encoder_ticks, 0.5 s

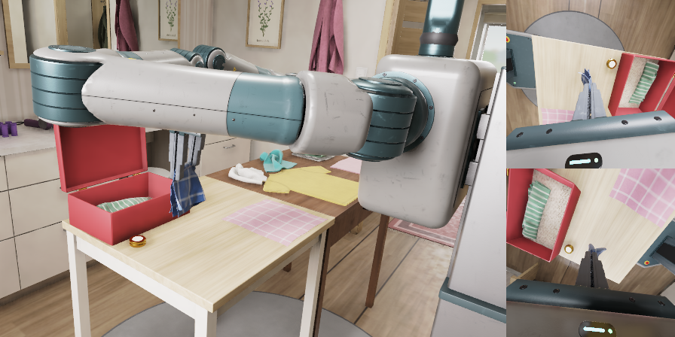R joints 84 6 -75 93 -99 99 157, 573 93 235, 8 9 -99, -95 -31 -10, 3. L joints 94 45 -88 121 88 -86 4, 543 181 225, 14 -7 -99, 95 30 11, 3. Torso joints 720. Base. Camera -129 822 534, 55 -78 -30, -81 -59 7
3008,2114,1196,3107,921,3178,3833,3,3116,2562,1041,3425,3046,1067,2088,3,720,0,0,2048

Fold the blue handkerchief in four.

3009,2123,1199,3127,923,3181,3843,0,3119,2557,1043,3432,3050,1064,2100,0,720,33,55,2046
